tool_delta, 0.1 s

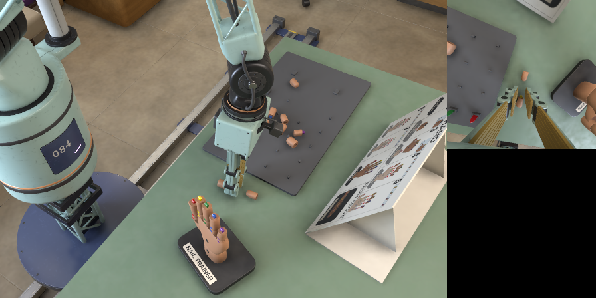R -17 940 654, -12 99 -9, -37 -13 -92, 22. Base. Camera 968, -4 78 63, 100 5 0

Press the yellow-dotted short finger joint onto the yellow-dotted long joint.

R500500500500500500478 B500500500
